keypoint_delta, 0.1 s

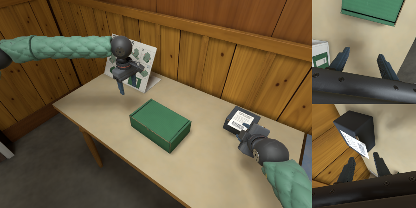R 337 589 453, 7 55 83, -43 77 -48, 44. L -146 535 680, 0 100 -1, -66 0 -75, 66. Base. Camera 697, -2 69 73, 100 2 0

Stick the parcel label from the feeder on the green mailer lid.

R500504506 L500500500500500500500500500 B500500500
